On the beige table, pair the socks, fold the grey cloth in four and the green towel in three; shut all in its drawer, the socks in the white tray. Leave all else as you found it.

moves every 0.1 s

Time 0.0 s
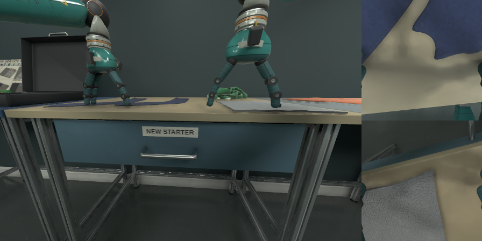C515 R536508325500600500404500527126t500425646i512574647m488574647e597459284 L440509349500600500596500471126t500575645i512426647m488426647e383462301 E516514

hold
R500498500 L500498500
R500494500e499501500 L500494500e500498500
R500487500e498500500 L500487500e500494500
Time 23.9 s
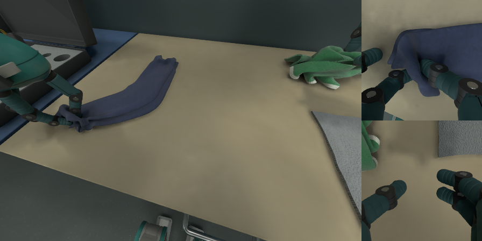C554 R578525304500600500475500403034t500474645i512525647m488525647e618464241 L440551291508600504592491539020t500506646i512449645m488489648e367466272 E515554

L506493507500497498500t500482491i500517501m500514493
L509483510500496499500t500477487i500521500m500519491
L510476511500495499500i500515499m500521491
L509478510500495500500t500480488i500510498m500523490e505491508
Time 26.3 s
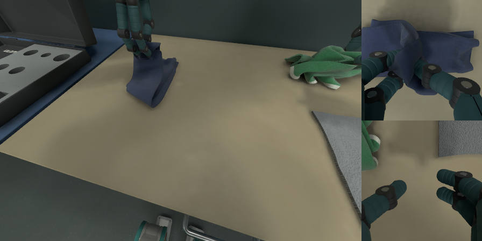C554 R578525304500600500475500403034t500474645i512525647m488525647e618463241 L478535334501600500533499594000t500497643i512475644m488487650e408476303 E515554

L513518515500492500500
L510517512500494500500
L509517510500495500500
L508516509500495500500t500484490
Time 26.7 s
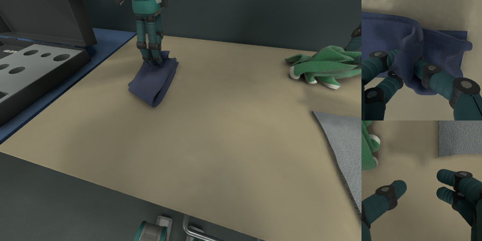C554 R578525304500600500475500403034t500474645i512525647m488525647e618463241 L483543339500600500524500597000t500497643i512475644m488487650e416480304 E515554

L504510506t500497497i500498501m500515493
L502503503t500522503i500492502m500493497
L501500503501500500500t500535503i500488502m500482497
L501500503t500539502i500490501m500473498
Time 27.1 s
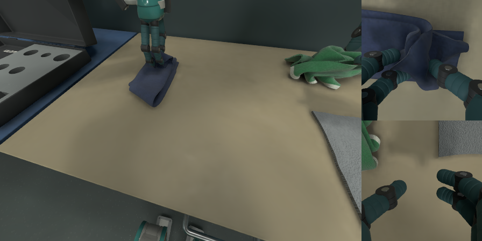C554 R578525304500600500475500403034t500474645i512525647m488525647e618463241 L484545341500600500522500598033t500522646i512466646m488477647e418481304 E515554

L501500503
L501500503t500511499m500489499
L500500503t500503500m500497500
L500500503
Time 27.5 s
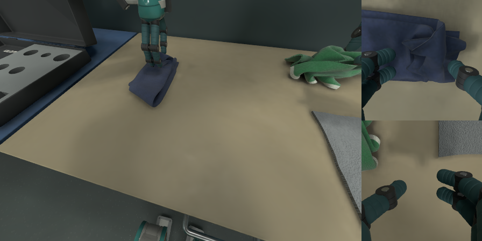C554 R578525304500600500475500403034t500474645i512525647m488525647e618463241 L484545342500600500522500598060t500539645i512463646m488462646e419481305 E515554

L501500503
L501500503
L501500503
L500500503
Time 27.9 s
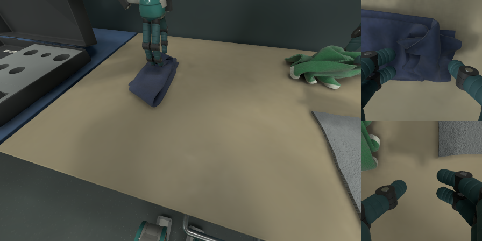C554 R578525304500600500475500403034t500474645i512525647m488525647e618463241 L484544344500600500522500597060t500539645i512463646m488462647e420481305 E515554

L500500503
L501500503
L501500503
L500500503
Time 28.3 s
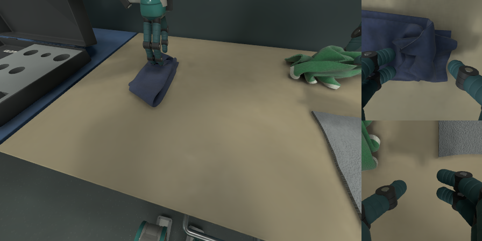C554 R578525304500600500475500403034t500474645i512525647m488525647e618463241 L485544345500600500522500597060t500539645i512463646m488462647e421480305 E515554

L500500503
L501500502
L501500501
hold
hold
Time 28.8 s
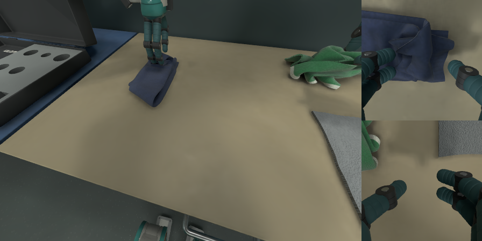C554 R578525304500600500475500403034t500474645i512525647m488525647e618463241 L485544346500600500522500598060t500539645i512463646m488462647e421480305 E515554

R493502508499500500500t500498500i500502500m500502500 L501491505
R485504516498501500500 L503482510t500496500i500504500m500504500
R478506525497502501500 L507476511t500492500i500507500m500507500
R474507529497502501500 L511475506499500500500t500494499i500505499m500505499
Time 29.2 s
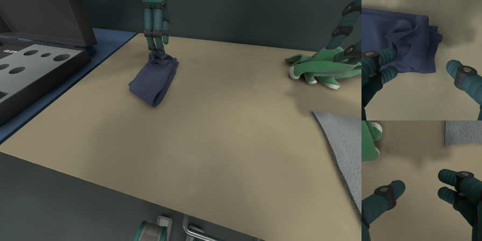C554 R572527311499600497473497404037t500472645i512527647m488527647e612466249 L486538349500600500522500597053t500536646i512466646m488465647e424477306 E515554

R476506526497502501500 L521473497499501500500t500498500i500502500m500503500
R482505519498502500500 L532474487498502501500t500495500i500504500m500505500
R491503510499501500500 L541483480498502501500
R497501503 L545493477497503501500i500504500m500504500
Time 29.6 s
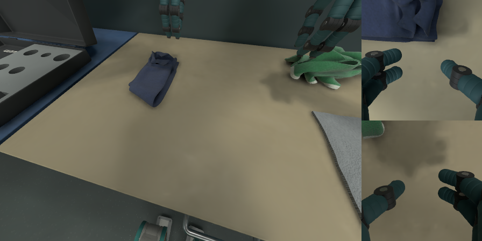C554 R565529319498600493471493405038t500472645i512527647m488527647e603468258 L499528344500600498524502597042t500530645i512470646m488471646e434472308 E515554

L546500477497503501500t500493498i500505499m500505499
L542503479498502501500t500499500i500502500m500501500
L534504482498502500500t500496500i500503500m500503500
L525503487t500502501i500499501m500499501
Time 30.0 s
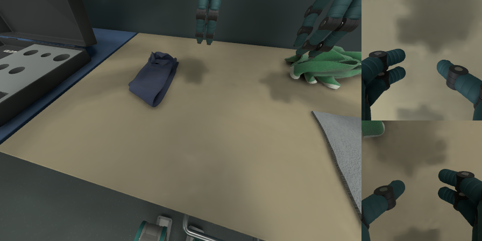C554 R564529319498600493471493404038t500472645i512527647m488527647e603468258 L517528335498600494528506596035t500526645i512474646m488474646e450472307 E515554

L513501494
L504500498m500499500
L500500500500500500500
Lt500501500
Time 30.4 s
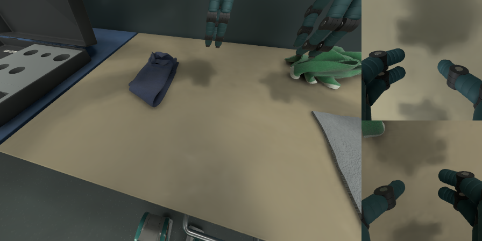C554 R564529319498600493471493404038t500472645i512527647m488527647e603468258 L520529333498600494528507596037t500528645i512473647m488473647e453473306 E515554

hold
hold
B499498500
B498494500
B496490500
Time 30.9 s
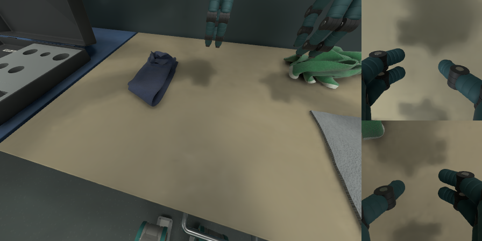C554 R564529319498600493471493404038t500472645i512527647m488527647e603468258 L520529333498600493528507596038t500528645i512473647m488473646e452473307 E515554

B495485500
B494481500
B493478500
B491475500
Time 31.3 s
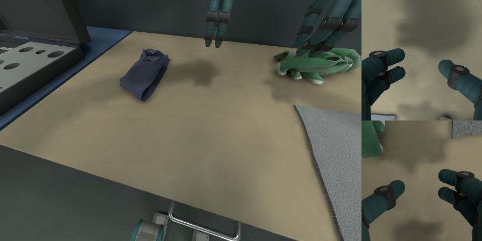C554 R564529319498600493471493404038t500472645i512527647m488527647e602468259 L520529333498600493528507596038t500528645i512473647m488473646e451473307 E515554

B490472500
B489470500
B489467500
B488465500
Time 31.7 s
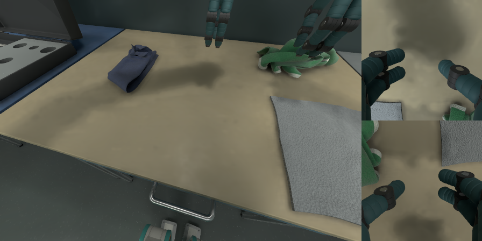C554 R564529319498600493471493404038t500472645i512527647m488527647e601468259 L520529333498600494528507596038t500528645i512473647m488473647e451473308 E515554

B487463500
B487462500
B487462500
B487462500
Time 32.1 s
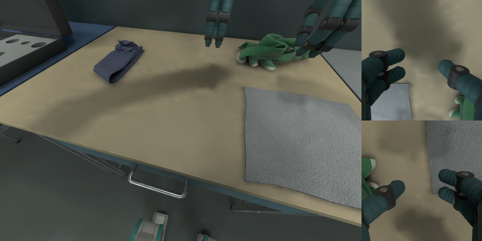C554 R564529319498600493471493404038t500472645i512527647m488527647e601468259 L520529333498600494528507596038t500528645i512473647m488473646e451473308 E515554

B487463500
B487464500
B488466500
B489467500
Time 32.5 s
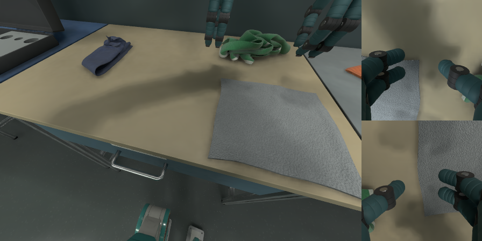C554 R564529319498600493471493404038t500472645i512527647m488527647e601468259 L520529333498600494528507596038t500528645i512473647m488473646e451473308 E515554

B490469500
B490472500
B491475500
B492478500
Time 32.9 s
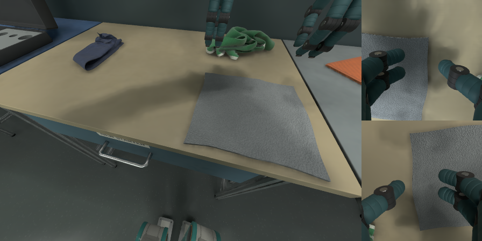C554 R564529319498600493471493404038t500472645i512527647m488527647e602468259 L520529333498600494528507596038t500528645i512473647m488473646e451473307 E515554

B494482500
B495486500
B497490500
B498494500
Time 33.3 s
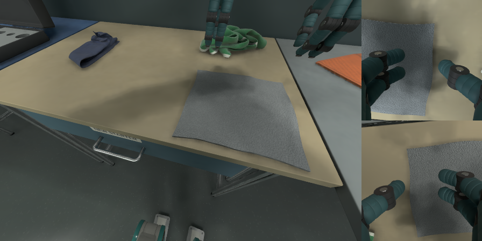C554 R564529319498600493471493404038t500472645i512527647m488527647e602468258 L520529333498600494528507596038t500528645i512473647m488473646e452473307 E515554

hold
hold
R498511501 L498511500
R498523502 L498524500
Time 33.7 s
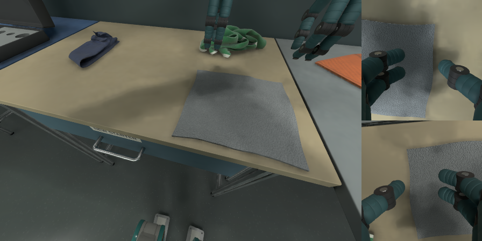C554 R564532319498600493471493404038t500472645i512527647m488527647e603469258 L520532333498600494528507596038t500528645i512473647m488473646e453473306 E515554

R497534502 L497535499
R497537502 L497537500
R497532501 L498532500
R499525501 L499526499500500500500
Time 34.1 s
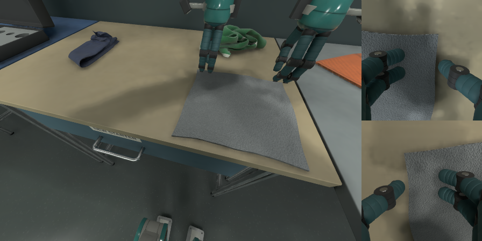C554 R563546320498600493471493404038t500472645i512527647m488527647e600476259 L519546333498600493528507596038t500528645i512473647m488473646e452481305 E515554

R500520501 L499521500
R500518500t500504500i500496500m500496500 L499518500t500496500i500504500m500504500
R499511499t500505500i500495500m500495500 L500510499t500495500i500505500m500505500
R499505497t500505500i500495500m500495500 L499506496i500505500
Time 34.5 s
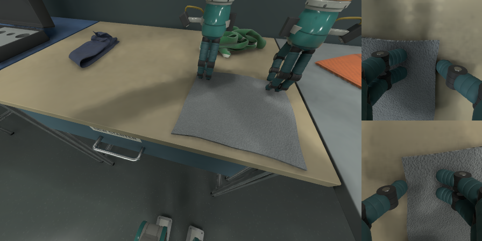C554 R562553320498600493471493404031t500476645i512523647m488523647e598480259 L519551333499600494528506596032t500525645i512476647m488476647e453484304 E515554

R500501497t500505500i500495500m500495500 L498506494t500496500i500505500m500505500
R500500497t500505500i500495500m500495500 L498506495t500496500i500505500m500505500
R500500497t500505500i500495500m500495500 L498506495i500505500m500504500
R500500498t500505500i500495500m500495500 L498506495t500496500i500505500m500505500
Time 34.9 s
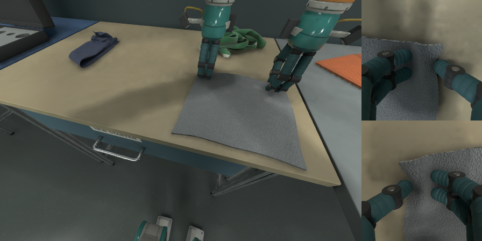C554 R562553318498600493471493404019t500481645i512517646m488517646e599480258 L519551332499600494528506596024t500523645i512482646m488482646e452484304 E515554

R500500498t500505500i500496500m500495500 L498506495t500496500i500504500m500504500
R499501498t500505500i500495500m500495500 L498506495i500504500m500504500
R499501497t500505500i500496500m500495500 L498506495t500496501i500504501m500504501
R500501497t500505500i500496500m500495500 L498506495i500503501m500503501
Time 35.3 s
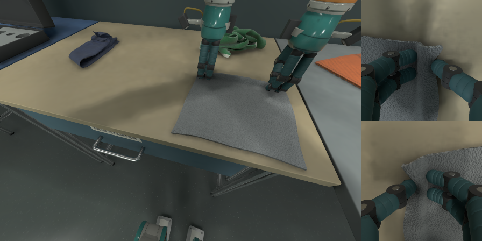C554 R562552317498600493471493404010t500485646i512513646m488513647e600481258 L518551331499600494528506596015t500519645i512487646m488487646e451484304 E515554

R500501497t500506500i500495500m500495500 L498507495t500496501i500504501m500504501
R499502497t500501499m500495500 L498507495t500495500i500504500m500505500
R499502497i500494500m500494500 L498507494t500495500i500505500m500505500
R499502496i500494499m500493499 L498507495t500495500i500504500m500505500
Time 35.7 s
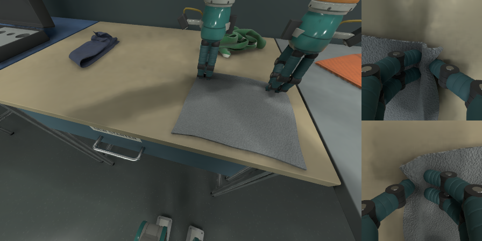C554 R561552316498600494471493404009t500483647i512510647m488509647e601481257 L518551329499600495528505596008t500518646i512492646m488492646e450484304 E515554

Ri500494500m500493500 L498508496t500494499i500504500m500505500
Rt500503499i500494500m500494500 L498508496t500498499i500504500m500505500
Ri500493499m500498499 Li500505500m500503500
R500501499i500497498m500497498 L498507497i500505500m500500499
